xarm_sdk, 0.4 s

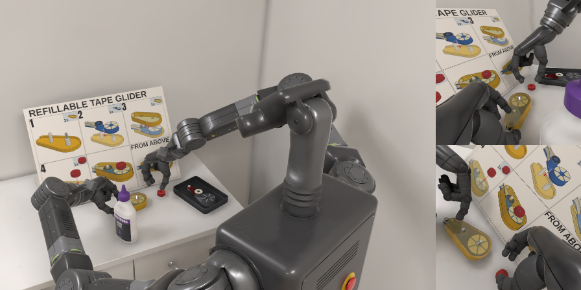R 575 -158 52, -1 7 -100, 99 15 0, 29, tips 15 25 124, 23 68 125, 6 69 125, -10 40 65, -21 39 59. L 580 -14 46, -28 -50 -82, -59 76 -26, 18, tips 15 -24 124, 15 -69 126, 6 -44 74, -10 -40 66, -22 -39 60. Camera -331 612 894, 56 -65 -51, -73 -68 5
right.set_servo_cartesian([574.5, -158.2, 51.9, 179.9, -4.2, 98.4])
right.set_gripper_position(256)
right.move_thumb(15.3, 24.7, 123.8)
right.move_index(23.1, 68.3, 125.2)
right.move_middle(6.3, 68.8, 124.6)
right.move_ring(-9.7, 40.4, 65.1)
right.move_little(-21.5, 39.2, 58.7)
left.set_servo_cartesian([580.3, -13.8, 46.1, -162.2, -30.9, -151.5])
left.set_gripper_position(156)
left.move_thumb(15.4, -24.1, 124.4)
left.move_index(15.0, -69.4, 125.6)
left.move_middle(5.8, -43.8, 74.0)
left.move_ring(-10.3, -39.9, 65.8)
left.move_little(-21.8, -39.0, 59.6)

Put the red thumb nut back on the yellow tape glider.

right.set_servo_cartesian([572.9, -174.5, 44.4, 180.0, -0.4, 99.8])
right.set_gripper_position(309)
right.move_thumb(15.3, 22.4, 124.3)
right.move_index(22.9, 71.1, 125.3)
right.move_middle(6.3, 72.1, 125.3)
right.move_ring(-9.7, 40.9, 66.0)
right.move_little(-21.3, 39.7, 59.6)
left.set_servo_cartesian([578.1, -16.5, 40.5, -162.2, -30.8, -151.5])
left.set_gripper_position(163)
left.move_thumb(15.5, -23.2, 124.5)
left.move_index(14.5, -70.3, 125.7)
left.move_middle(5.4, -43.8, 74.2)
left.move_ring(-9.8, -40.0, 66.1)
left.move_little(-21.7, -39.1, 59.7)
